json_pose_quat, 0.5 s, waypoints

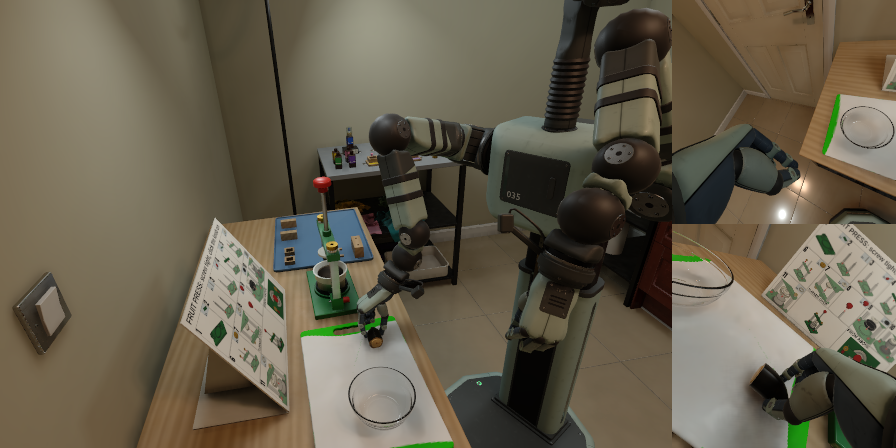R 478 -143 868, 9 18 -98, 88 -47 -1, 13, tips 13 22 105, 13 58 106, 5 37 57, -8 34 51. L 492 198 1110, -16 -44 -89, -80 -47 38, 0, tips 12 -31 104, 16 -40 105, 6 -37 58, -8 -35 51. Base. Camera 931 418 1529, -49 -75 -45, -81 58 -7
{"right": {"position": [0.478, -0.143, 0.868], "rotation": [0.056, -0.854, -0.510, -0.084], "gripper": 0.013, "thumb": [0.013, 0.022, 0.105], "index": [0.013, 0.058, 0.106], "middle": [0.005, 0.037, 0.057], "ring": [-0.008, 0.034, 0.051]}, "left": {"position": [0.492, 0.198, 1.110], "rotation": [0.237, 0.858, -0.454, 0.033], "gripper": 0.000, "thumb": [0.012, -0.031, 0.104], "index": [0.016, -0.040, 0.105], "middle": [0.006, -0.037, 0.058], "ring": [-0.008, -0.035, 0.051]}, "base": [0.000, 0.000, 0.000]}

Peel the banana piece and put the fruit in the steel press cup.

{"right": {"position": [0.482, -0.138, 0.914], "gripper": 0.000, "thumb": [0.013, 0.029, 0.103], "index": [0.014, 0.051, 0.104], "middle": [0.005, 0.038, 0.055], "ring": [-0.008, 0.034, 0.050]}, "left": {"position": [0.496, 0.192, 1.102], "rotation": [0.275, 0.879, -0.390, 0.023], "thumb": [0.012, -0.034, 0.103], "index": [0.016, -0.041, 0.105]}}
